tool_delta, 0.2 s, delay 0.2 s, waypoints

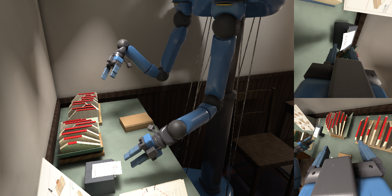R -228 390 1185, -36 66 -66, -65 33 69, 94. L -73 578 689, -84 52 -17, -51 -85 -11, 38. Base. Camera 680, 0 41 91, 100 1 0

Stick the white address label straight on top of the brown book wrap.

R500499501501499500500 L500499500501499501500 B500500500
